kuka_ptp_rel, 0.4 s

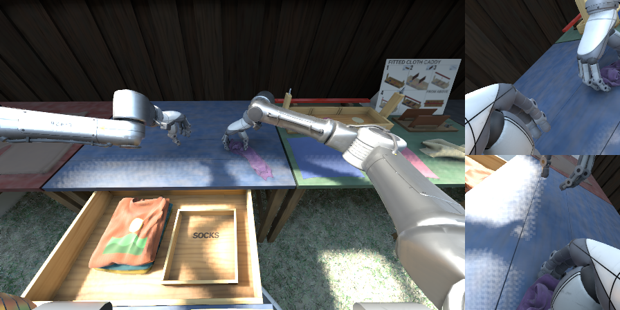R joints 68 37 -60 94 84 -66 -9, 658 -16 821, -8 -8 -99, 26 96 -10, 59, tips 12 13 134, 25 89 136, 7 88 136, -11 89 132. L joints 87 76 -96 129 44 -45 74, 622 201 908, 10 -4 -99, -93 36 -10, 35, tips 14 -25 135, 25 -76 136, 6 -76 135, -12 -77 132. Torso joints 600. Base. Head 0 45. Camera 137 1 1301, 70 0 -71, 0 -100 0

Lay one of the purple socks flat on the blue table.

R: PTP_REL {A1 0.73, A2 -0.71, A3 -0.59, A4 -0.60, A5 -0.56, A6 -0.74, A7 0.98}
R: GRIP(52.1)
R: SET_thumb({thumb_x -0.1, thumb_y 5.3, thumb_z -0.6})
R: SET_index({index_x -0.2, index_y -3.8, index_z 0.0})
R: SET_middle({middle_x 0.0, middle_y -3.0, middle_z 0.1})
R: SET_ring({ring_x 0.0, ring_y -7.1, ring_z 0.0})
L: GRIP(35.2)
